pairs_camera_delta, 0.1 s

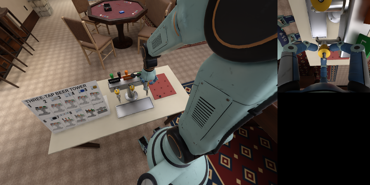R 53 -52 624, -1 53 85, 26 -82 51, 34, tips 0 -26 132, 22 12 132, -22 12 132. Base. Camera 741, 0 -53 -85

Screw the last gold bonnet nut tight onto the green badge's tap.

position x=+0 y=+0 z=+0 rotation rx=+0.0 ry=-14.7 rz=-23.7 grip=+1 thumb thumb_x=+0 thumb_y=+0 thumb_z=+0 index index_x=+0 index_y=+0 index_z=+0 middle middle_x=-1 middle_y=+1 middle_z=+0
